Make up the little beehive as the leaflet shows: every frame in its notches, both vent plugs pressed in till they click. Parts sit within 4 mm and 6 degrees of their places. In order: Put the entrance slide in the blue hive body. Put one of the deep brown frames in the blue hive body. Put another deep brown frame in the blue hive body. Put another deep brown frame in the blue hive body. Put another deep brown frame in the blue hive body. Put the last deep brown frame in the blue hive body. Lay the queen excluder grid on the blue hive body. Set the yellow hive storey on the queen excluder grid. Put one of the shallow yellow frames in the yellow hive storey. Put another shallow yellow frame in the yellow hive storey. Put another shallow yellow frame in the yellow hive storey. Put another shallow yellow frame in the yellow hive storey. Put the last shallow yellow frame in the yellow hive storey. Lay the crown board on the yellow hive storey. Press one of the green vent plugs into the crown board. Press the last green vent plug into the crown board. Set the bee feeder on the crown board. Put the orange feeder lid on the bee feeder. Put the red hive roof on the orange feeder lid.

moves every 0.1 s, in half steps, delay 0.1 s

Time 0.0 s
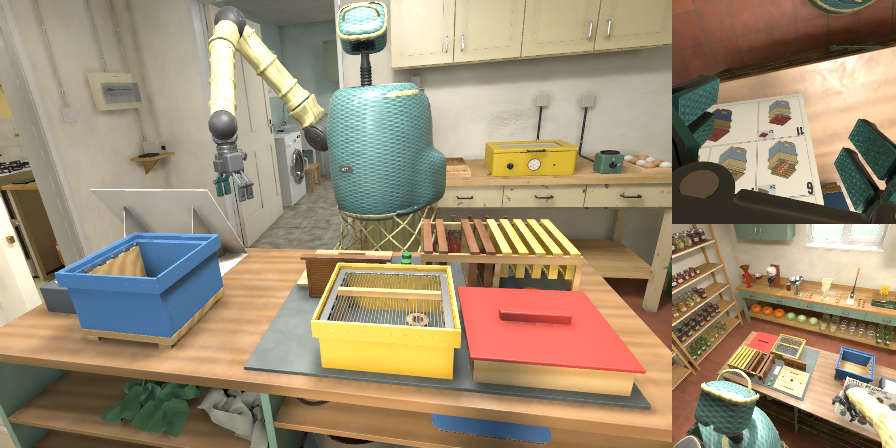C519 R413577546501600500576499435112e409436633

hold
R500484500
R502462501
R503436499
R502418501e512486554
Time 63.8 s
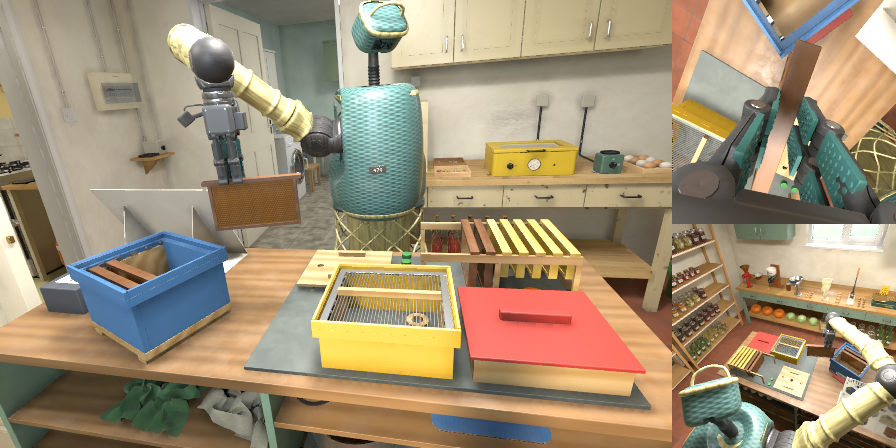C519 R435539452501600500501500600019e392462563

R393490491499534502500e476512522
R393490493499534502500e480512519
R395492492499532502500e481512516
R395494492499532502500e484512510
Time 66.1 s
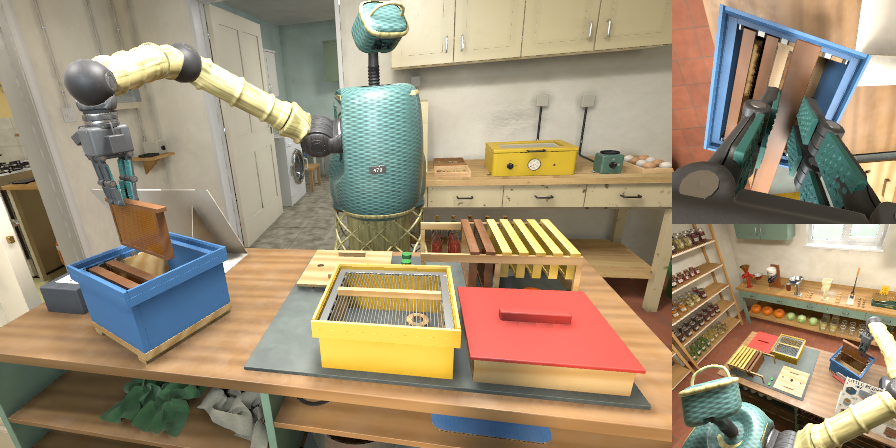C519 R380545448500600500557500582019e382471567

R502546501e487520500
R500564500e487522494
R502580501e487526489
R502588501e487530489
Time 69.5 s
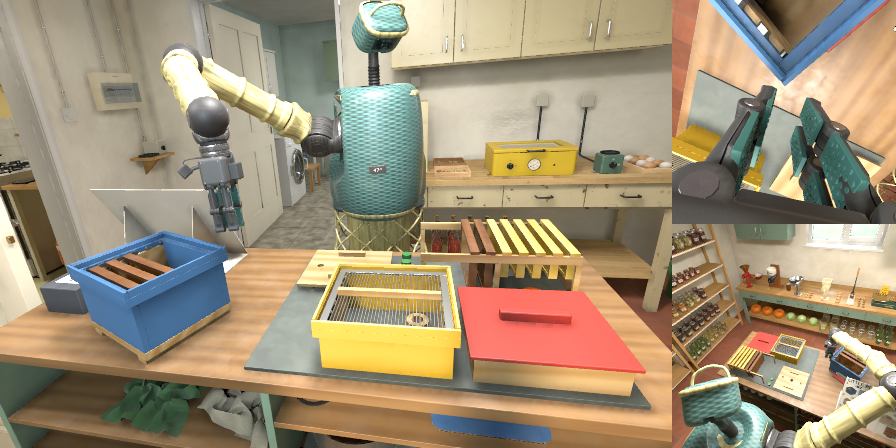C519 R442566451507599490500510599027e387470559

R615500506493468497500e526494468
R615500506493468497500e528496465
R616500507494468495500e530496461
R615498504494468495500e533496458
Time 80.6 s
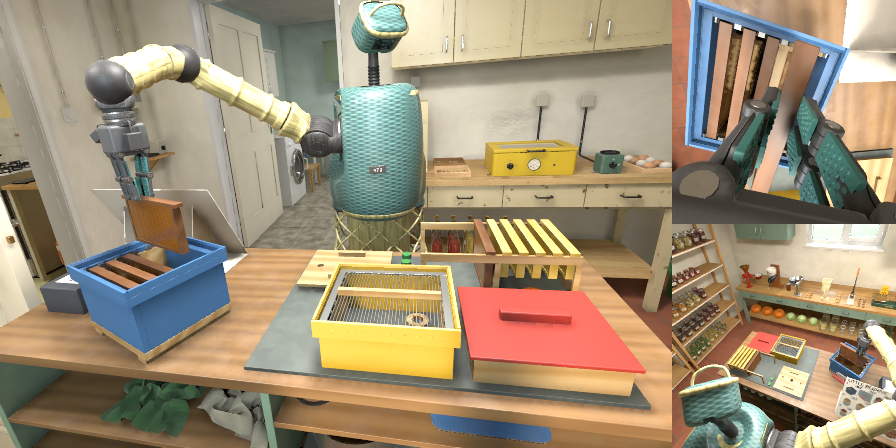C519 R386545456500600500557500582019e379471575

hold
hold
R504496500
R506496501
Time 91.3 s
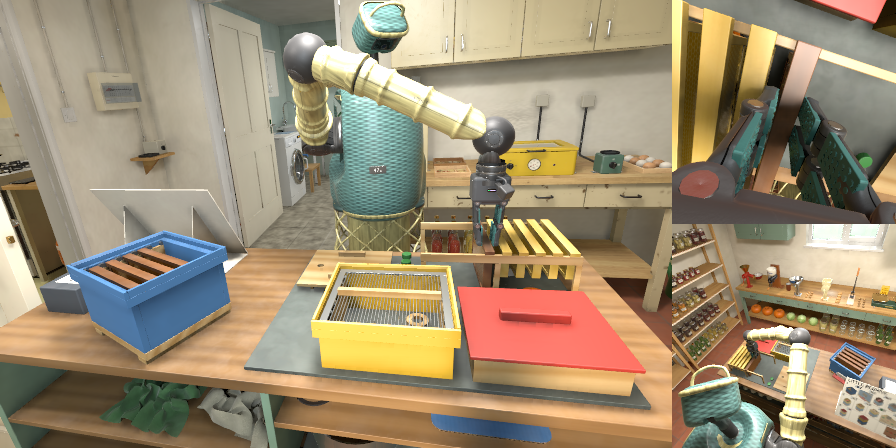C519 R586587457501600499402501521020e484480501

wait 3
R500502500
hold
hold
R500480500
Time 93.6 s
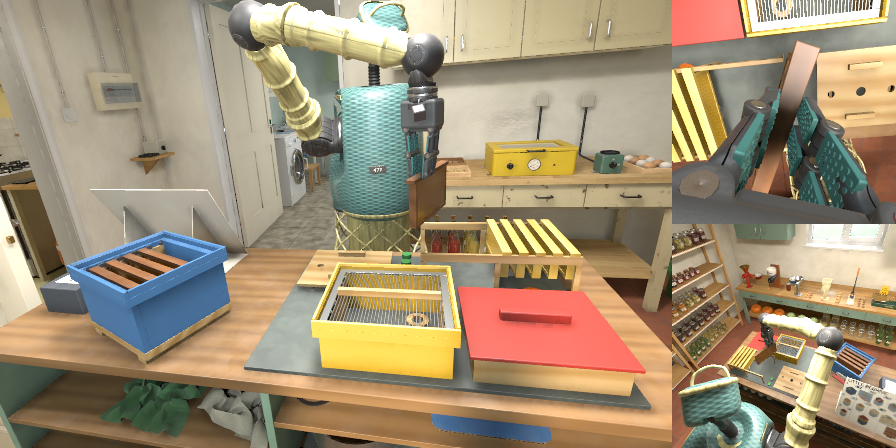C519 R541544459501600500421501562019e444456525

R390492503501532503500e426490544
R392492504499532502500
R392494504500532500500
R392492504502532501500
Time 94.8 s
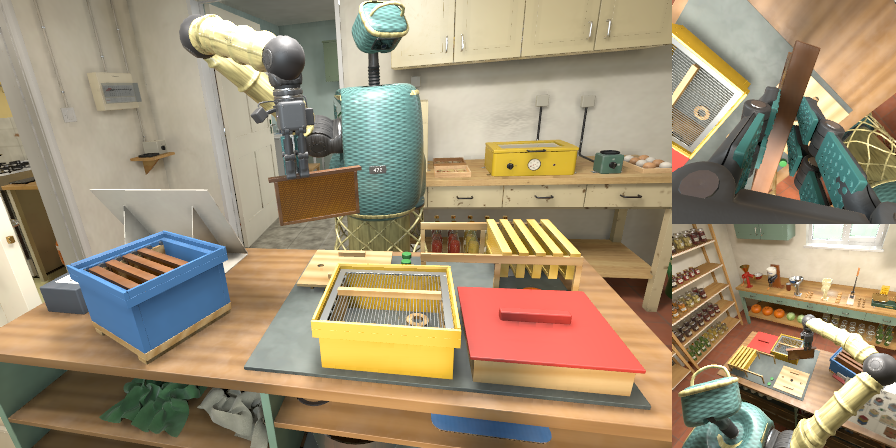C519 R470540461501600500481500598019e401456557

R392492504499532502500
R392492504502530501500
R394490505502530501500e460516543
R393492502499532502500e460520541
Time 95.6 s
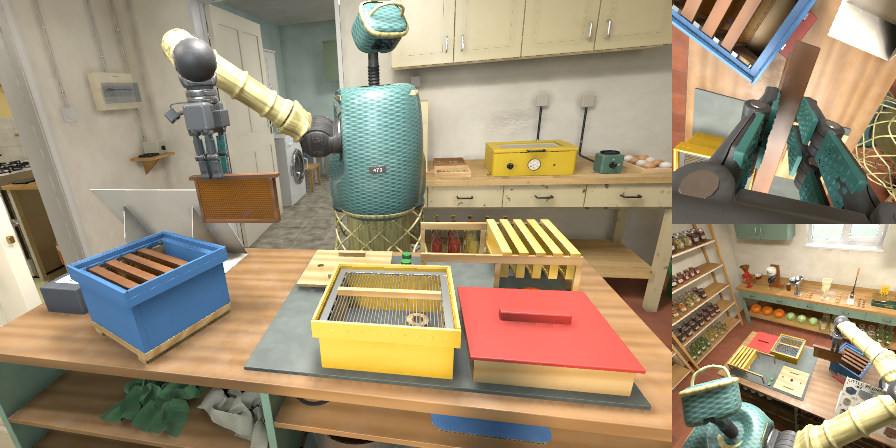C519 R423537462500600500528500596019e385463575

R392496504500532500500
R394504505499532502500e475520525
R400510505501528503500e474524521
R416520504501524503500
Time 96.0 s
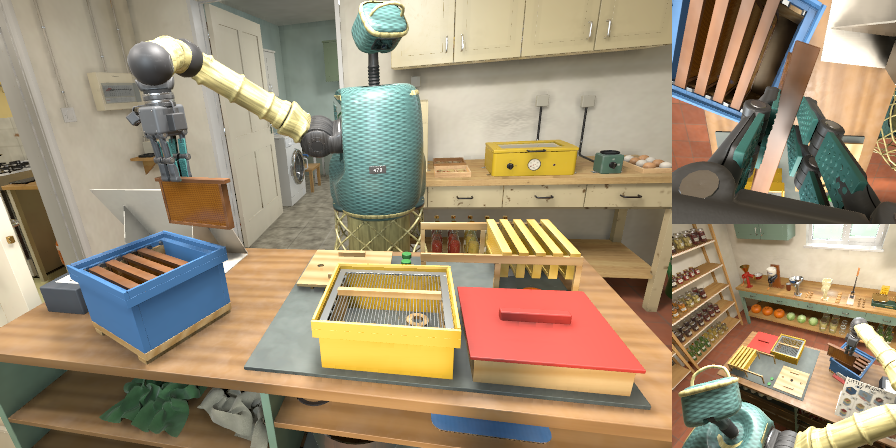C519 R401538463501600500549500587019e379468581

R437528501499518502500
R466530501499510502500
R487524500499506502500
R496514500
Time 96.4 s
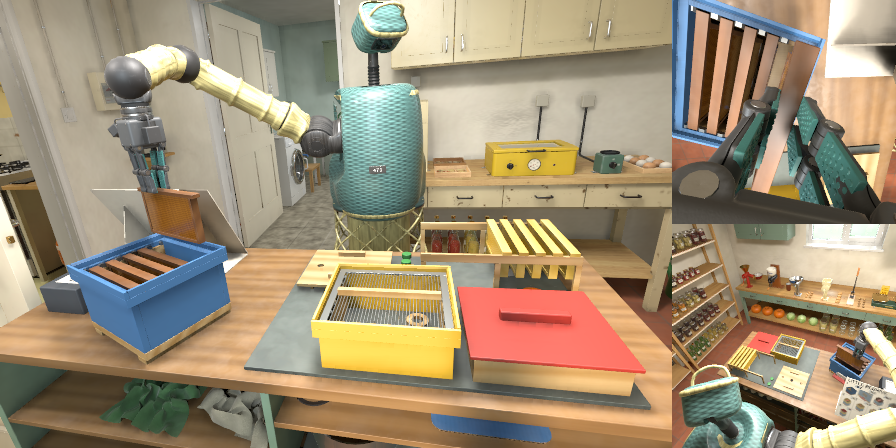C519 R391545464500600500557500582019e377471582

R500504500500500500500
hold
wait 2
R504496500
hold
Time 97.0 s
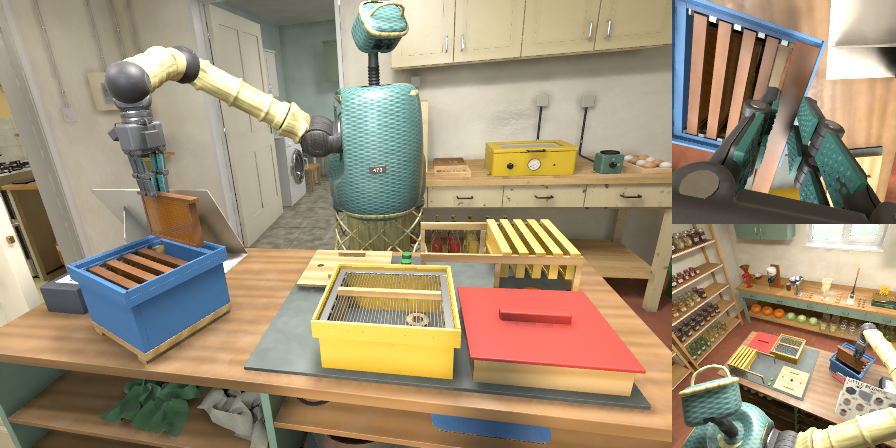C519 R391545464500600500557500582019e377471582

R504496500
hold
hold
hold
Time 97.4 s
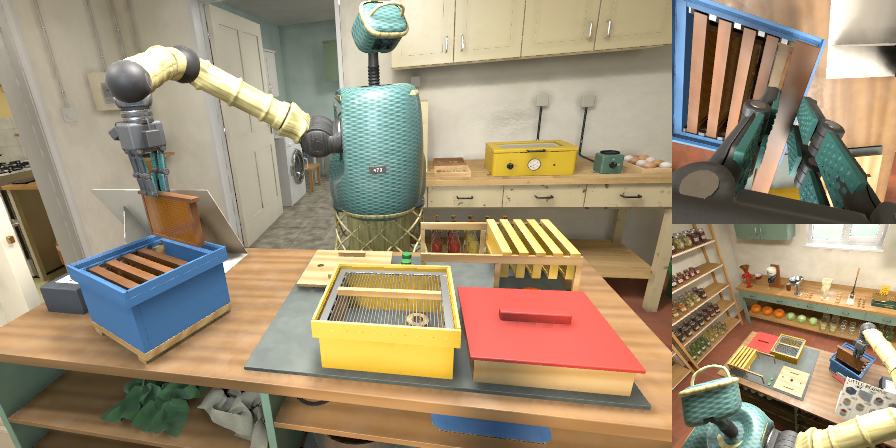C519 R391545463500600500557500582019e377471582

R501510503
R499526502
R499550502e489520495
R502568501e486526491
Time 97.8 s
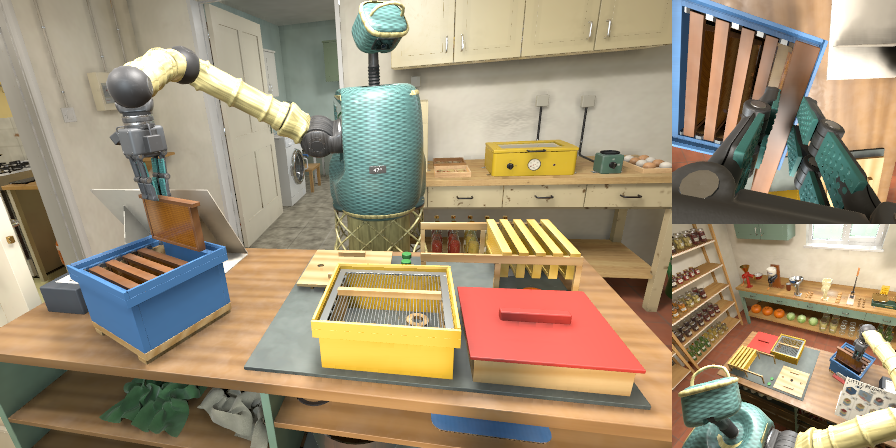C519 R391551464500600500557500582019e376473581

R502582501e486530487
R502588501e487530485
R502580501e489526486
R501568503e491522487
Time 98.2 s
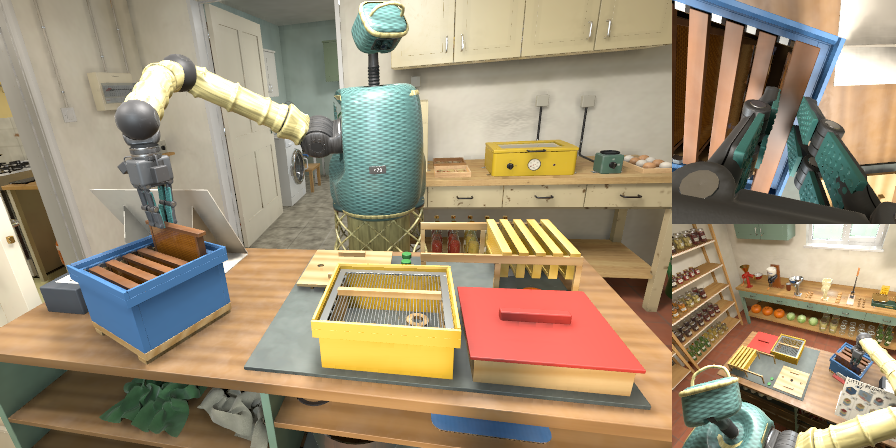C519 R391569464500600500557500582019e373478578

R501548503e494516490
R502534501e497512492
R502522501e498508495
R502518501500500500510e497508496
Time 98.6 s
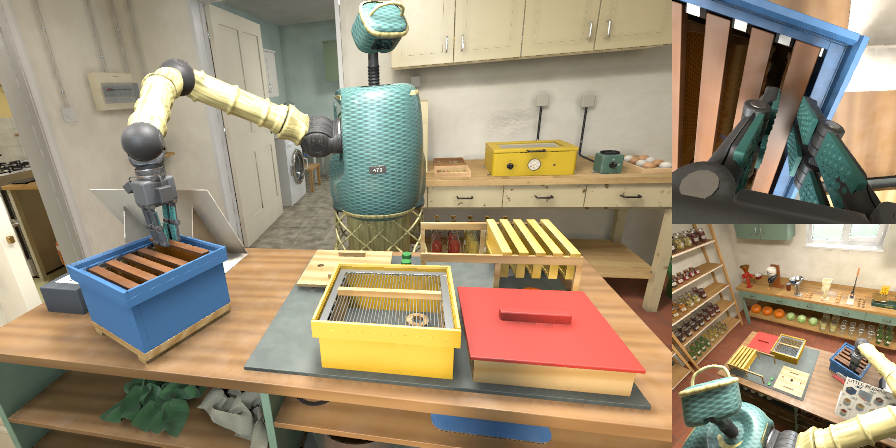C519 R391578464500600500557500582019e372481576

R502508501500500500504e498506495
hold
hold
R502500501
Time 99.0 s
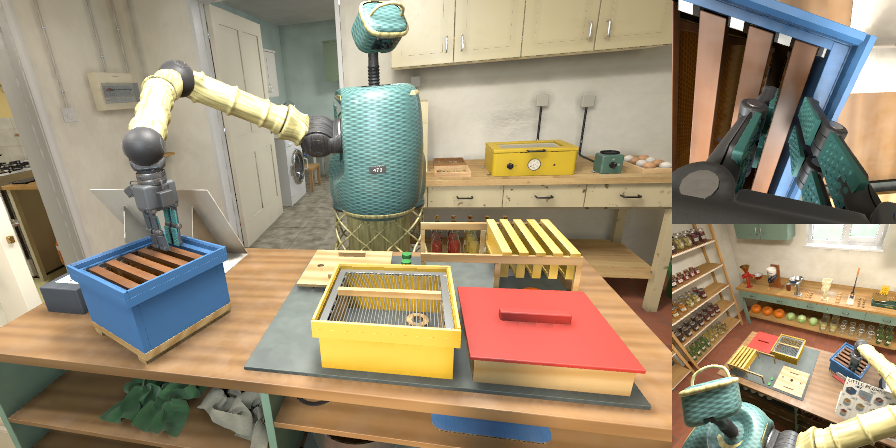C519 R391579464500600500557500582024e372482576

hold
hold
hold
R502474501
R505450498
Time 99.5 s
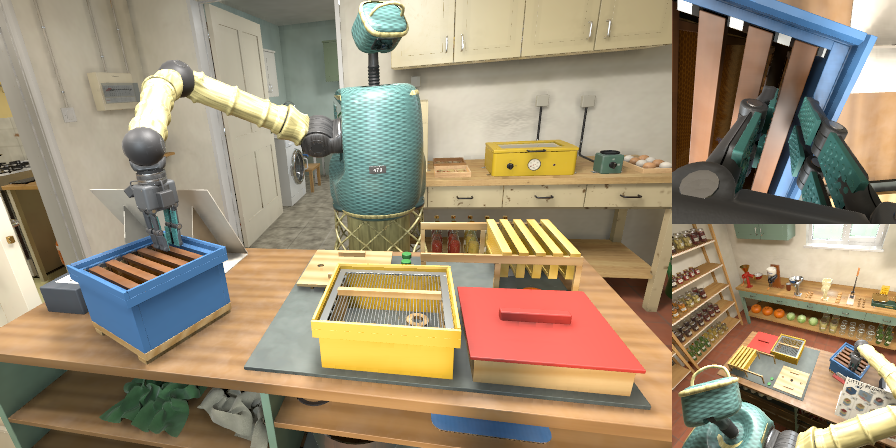C519 R391578464500600500557500582024e372481576

R521438492500498500500
R544444483500496500500e519474487
R569460471502494501500e528472469
R588474464502492501504e539470452
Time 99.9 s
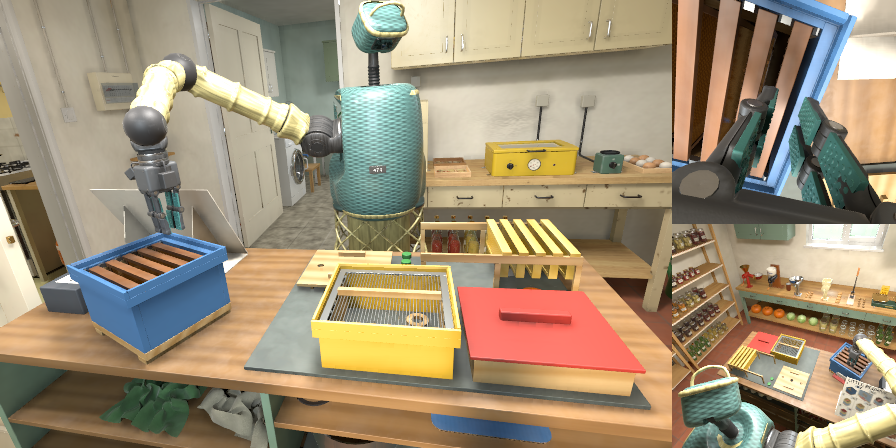C519 R399566460500600500555500584024e377475574

R599486461500492500500e544472446
R603492461498492499500e545476442
R603500461500492500500e546480440
R604504459500490500500e551484436
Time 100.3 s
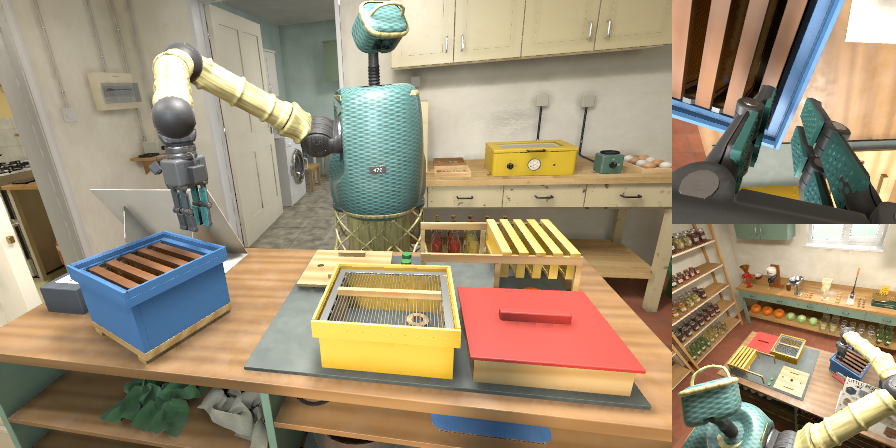C519 R421565452499600501550500587028e387470561

R603504456498490499500e550486437
R604504459499492497500e551488440
R602502462499492497500e554490439
R600504462498490499500e555494440
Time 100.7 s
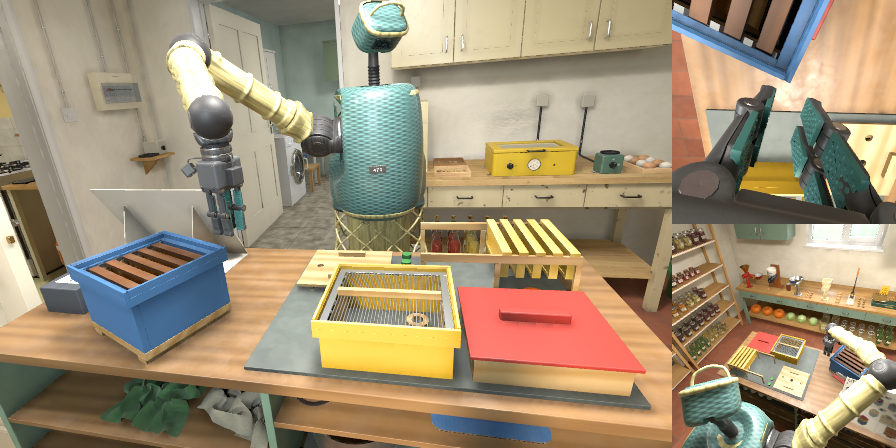C519 R443566444500600501544499590028e399467547

R599504459498490499500e557496441
R601504460498492499500e562500441
R601504460498492499500e563502443
R601502460498492499500e563504443
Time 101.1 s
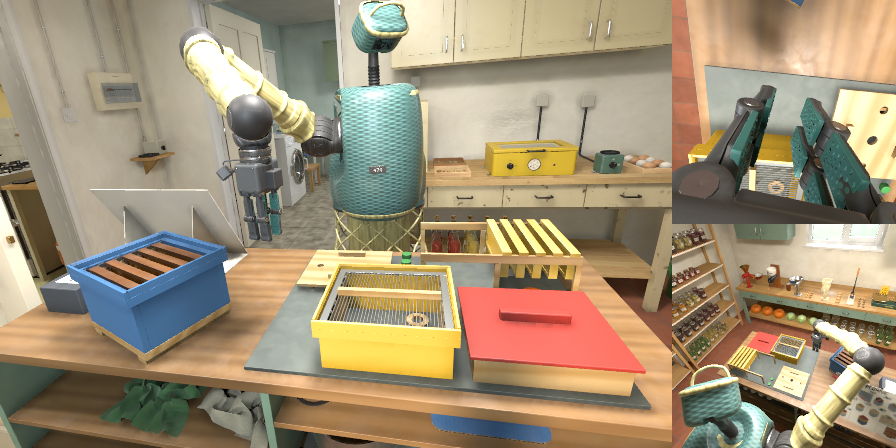C519 R465567435500600501538500593028e412466534

R601502460498490499500
R600504462501490498500
R603504461499492497500
R601506460498492499500e571514450
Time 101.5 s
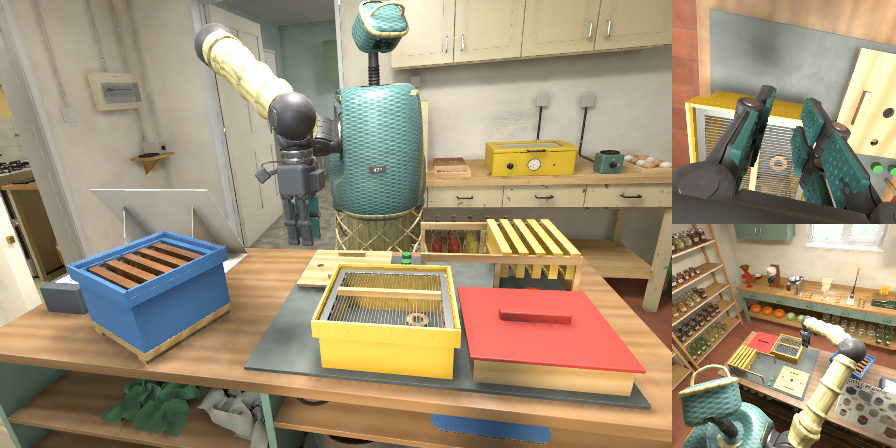C519 R486568427500600501531499595028e428467523

R601506460498490499500e571520450
R600510462498490499500e572522452
R598516463498492499500e573524453
R592522464500492500500e573528455
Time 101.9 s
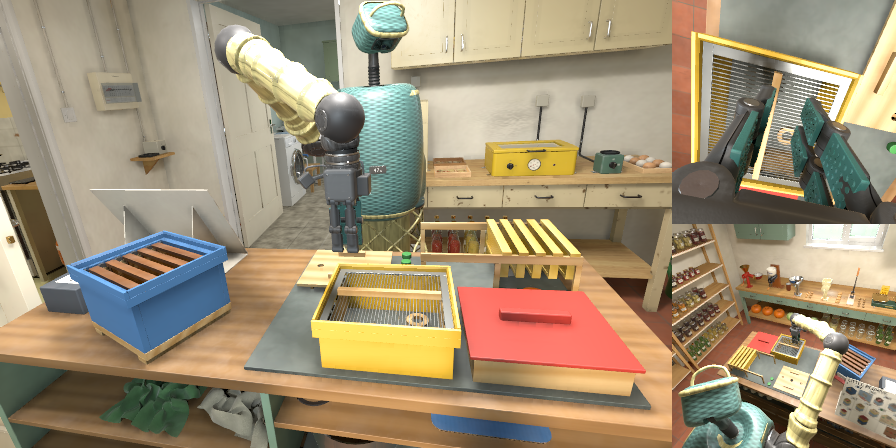C519 R508570418501600501525499597028e444472512

R575530469500494500500e558532461
R555538478498496499500
R530536488
R513528495498498499500
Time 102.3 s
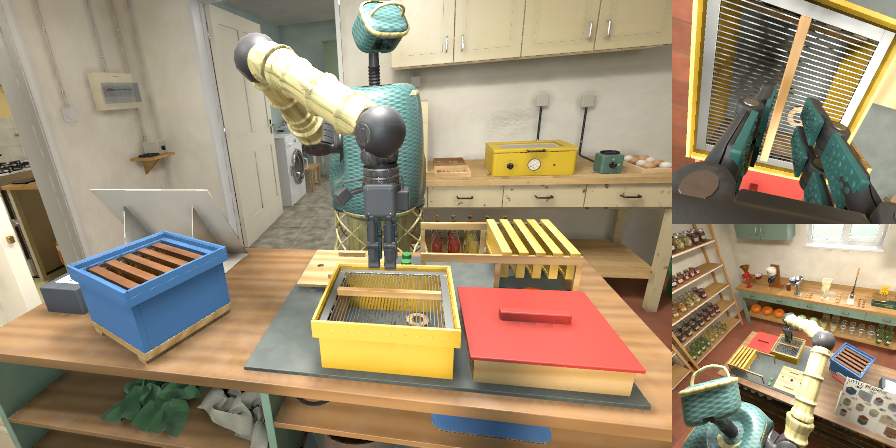C519 R520578413501600501522499598028e454479505

R505514498
hold
hold
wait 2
R499500502
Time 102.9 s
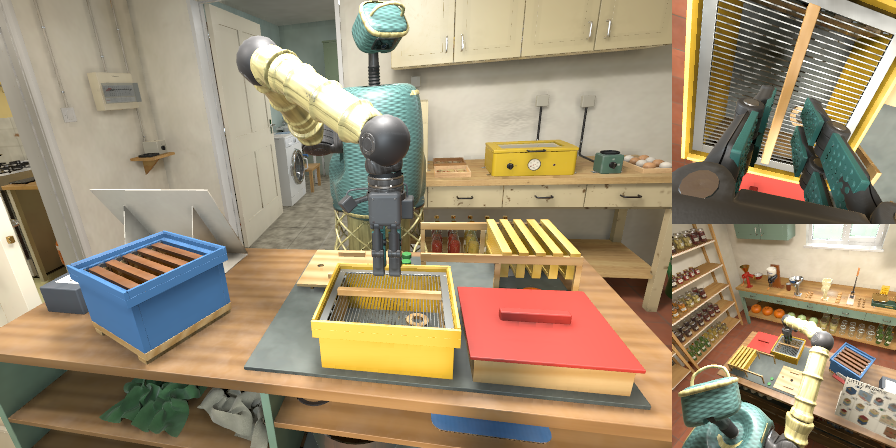C519 R521580413501600500521500598028e454479504

R497502501
hold
hold
hold
R502516501
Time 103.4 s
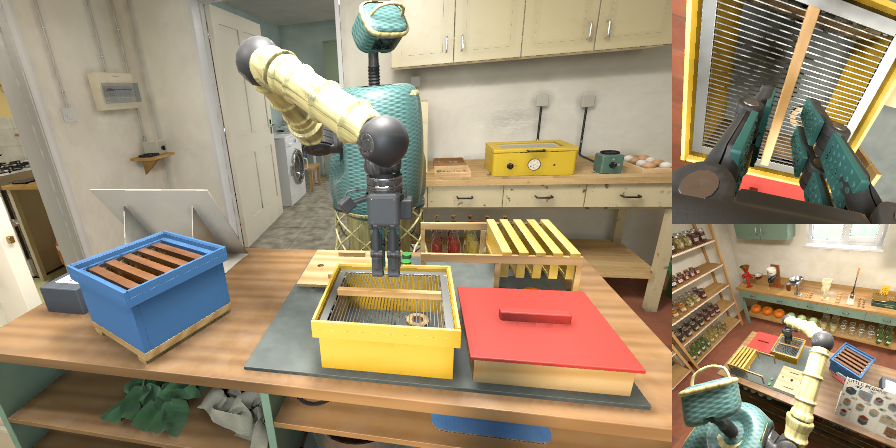C519 R521580413501600500521500598028e454479504

R502534501
R500546500502500501500
R501546498
R501534498
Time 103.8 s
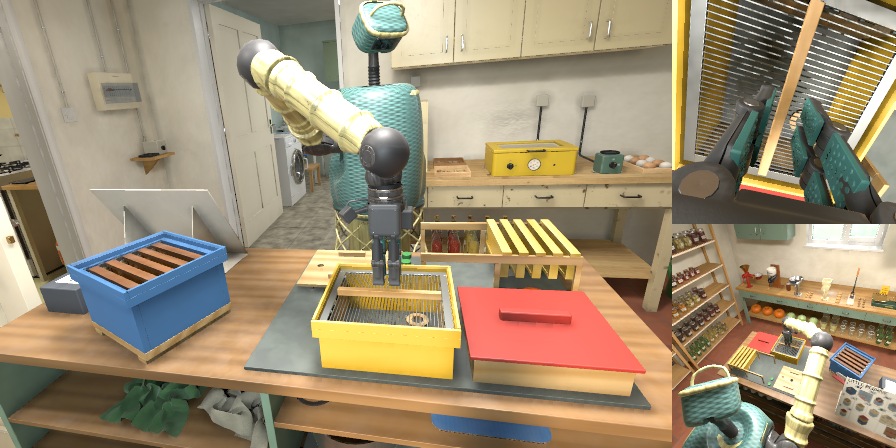C519 R521587413500600501521499598028e455483502

R500524500
R499518502
R501514503e495510496
R502508501
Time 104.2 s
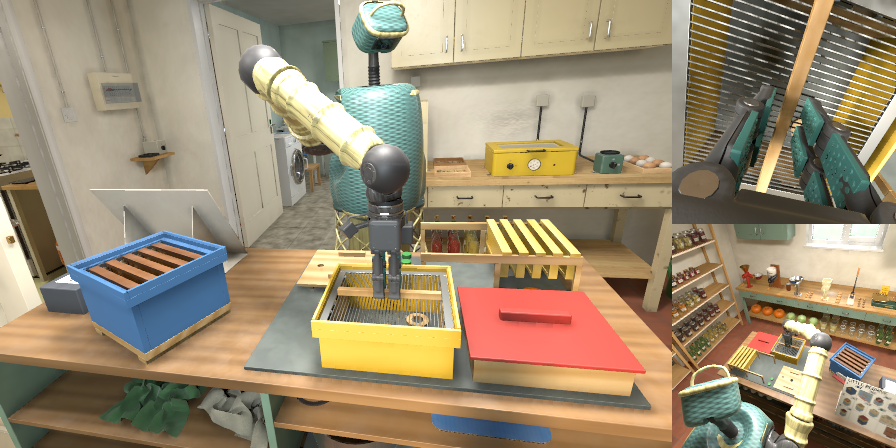C519 R521593413500600501521499598028e455485501

hold
hold
R500498500500500500472
hold
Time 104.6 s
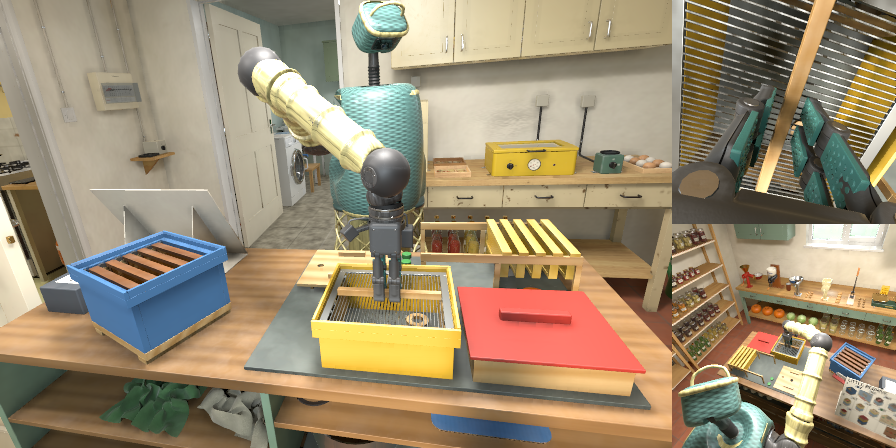C519 R521593413500600501521499598028e455486501

R500500500
hold
hold
hold
R500480500
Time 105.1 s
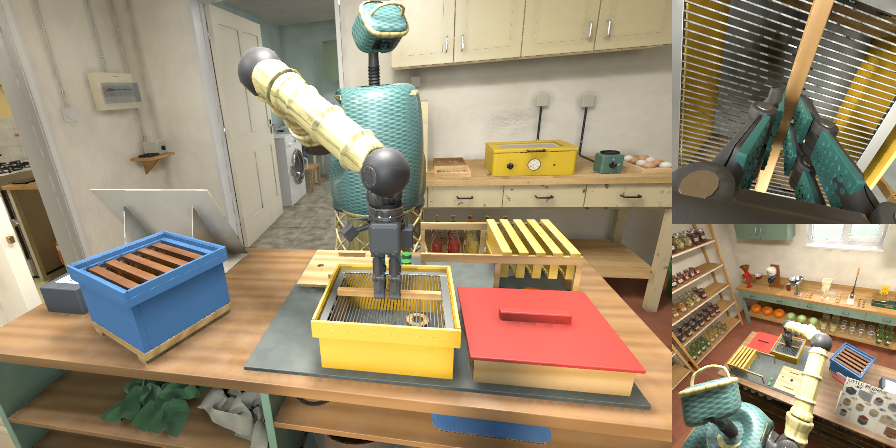C519 R521593413501600501521499598012e455486501

R500458500
R489438504
R474432508500502500500
R445438513500506500500e454466531
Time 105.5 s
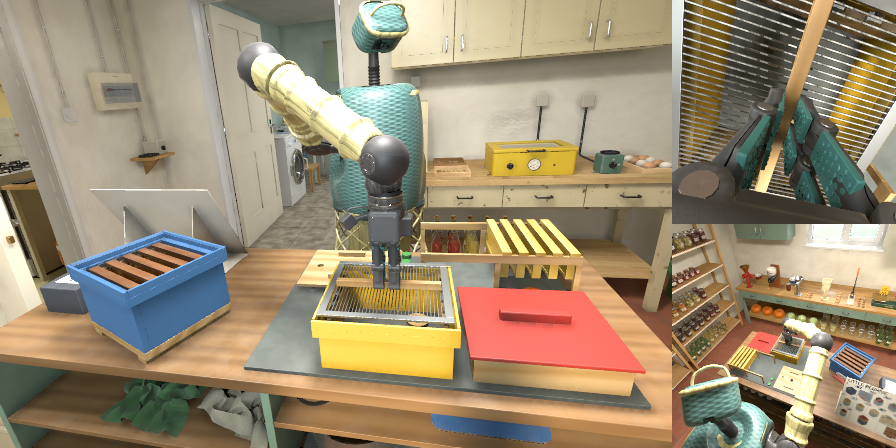C519 R519584413500600501521499598012e453480504

R420450519500508500500e436470536
R405464523500508500500e427474541
R400472523500508500500
R398480524502508501500
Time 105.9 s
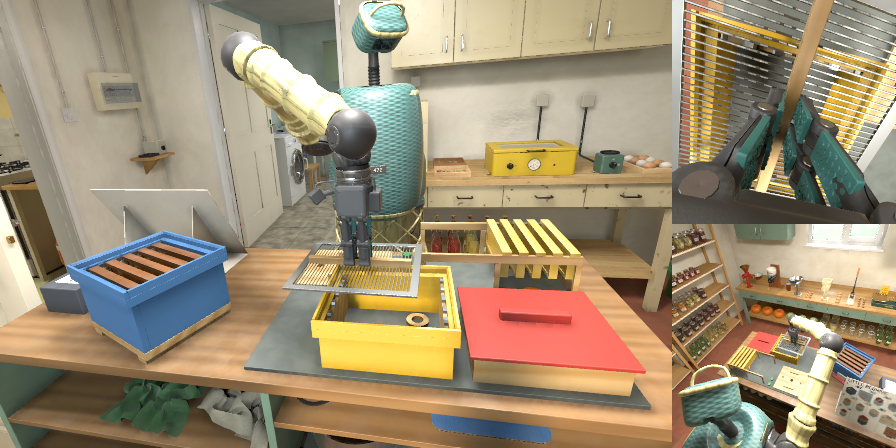C519 R502575417501600500527500596012e438474513

R397484526502510501500
R395486525502510501500e429492541
R393486524500510500500e428496543
R393488524500508500500e434496546
